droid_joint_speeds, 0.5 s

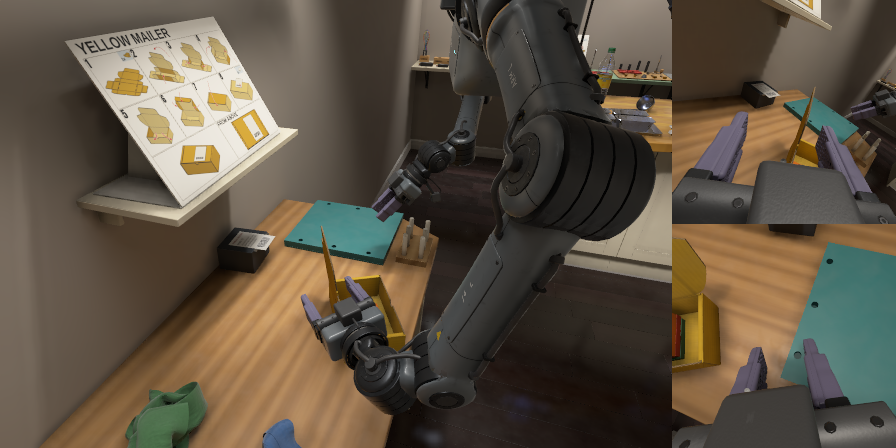R joints -16 42 -73 120 51 -37 11, 225 -115 991, 63 21 -75, 33 -94 2, 40. L joints -21 75 -53 88 45 59 68, 272 373 1087, 54 -84 -7, -82 -54 17, 72. Torso joints 764. Base. Camera 154 938 1569, 16 -85 -51, -98 -18 0

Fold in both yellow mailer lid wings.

[0.01, 0.00, 0.00, 0.00, -0.01, -0.01, 0.00, 0.57, 0.01, 0.00, 0.00, 0.00, -0.01, 0.00, 0.00, 0.23, 0.000, -0.165, -0.002, -0.165]
